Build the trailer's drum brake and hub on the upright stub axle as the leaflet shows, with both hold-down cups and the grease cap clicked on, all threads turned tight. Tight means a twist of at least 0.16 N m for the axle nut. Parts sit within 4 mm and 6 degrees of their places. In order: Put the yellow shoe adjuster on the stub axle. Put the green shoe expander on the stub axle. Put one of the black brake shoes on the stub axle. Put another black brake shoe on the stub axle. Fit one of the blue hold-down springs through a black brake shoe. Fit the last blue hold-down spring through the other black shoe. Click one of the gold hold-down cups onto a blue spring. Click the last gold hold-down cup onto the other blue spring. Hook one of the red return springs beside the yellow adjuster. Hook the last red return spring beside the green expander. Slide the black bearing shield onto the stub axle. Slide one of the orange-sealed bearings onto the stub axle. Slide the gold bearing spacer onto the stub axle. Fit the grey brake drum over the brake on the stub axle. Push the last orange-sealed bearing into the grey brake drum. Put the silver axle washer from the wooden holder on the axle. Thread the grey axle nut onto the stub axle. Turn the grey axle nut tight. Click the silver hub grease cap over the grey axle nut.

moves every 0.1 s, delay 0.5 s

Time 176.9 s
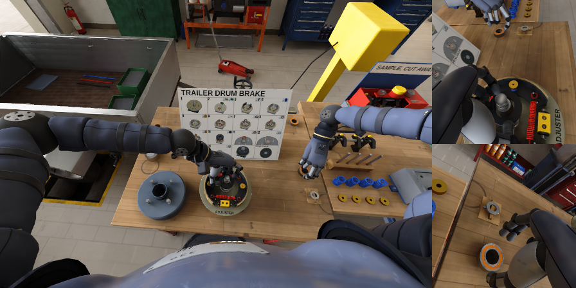C557 R596649321500600500466500406058t515510624i523583625m506583625r490540566l479539560e627555289 L512634301513591461410495458027t516482607i517424607m506455563r490457556l478458550e406568303 E493556

hold
L499502499500500500500
hold
hold
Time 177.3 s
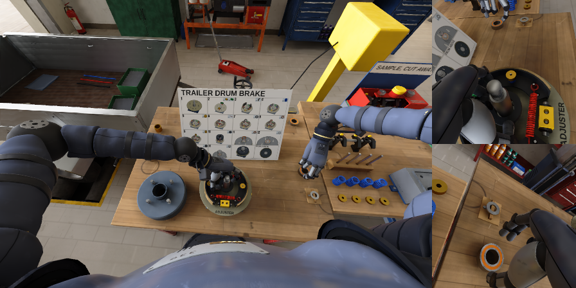C557 R596649321500600500466500406058t515510624i523583625m506583625r490540566l479539560e627555290 L512642301513591461410495458027t516482607i517424607m506455563r490457556l478458550e408573302 E493556

R500505500 Lt501492498i501508498
R500510501 Lt500497499i500503499
R500513501e498510501 Lt500501500i500499500
R500513501t500504500i500496500m500496500 Lt499502501i500498500
